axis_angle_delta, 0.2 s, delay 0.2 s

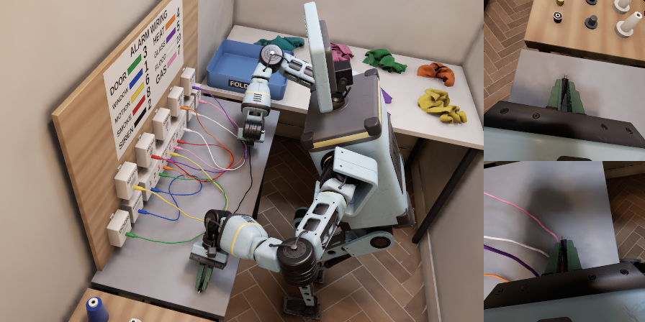R 422 -173 819, 10 -64 -76, -99 -16 0, 11. L 420 555 816, 6 65 -76, 100 -9 0, 11. Base. Camera 248 1186 1975, 10 -72 -69, -97 -22 9

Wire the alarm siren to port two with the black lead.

right position: 0.1 0.6 1.8; rotation: 0.03 0.57 0.82 0.5; gripper: 0.0
left position: 0.2 -0.8 1.5; rotation: -0.13 0.00 -0.99 1.1; gripper: 0.0
base: 0.0 0.0 0.0
